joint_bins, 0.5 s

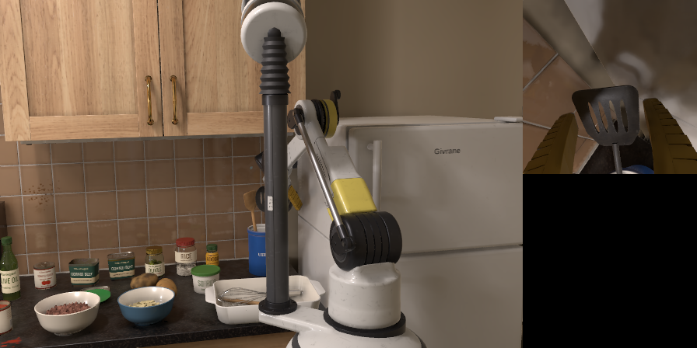R joints -50 49 116 -31 56 -117, 651 574 231, 69 16 -71, 3 -98 -20, 89. Torso joints 230. Camera -989 -427 625, 82 55 -15, 56 -83 -2

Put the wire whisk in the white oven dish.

128 128 128 128 128 128 143 128
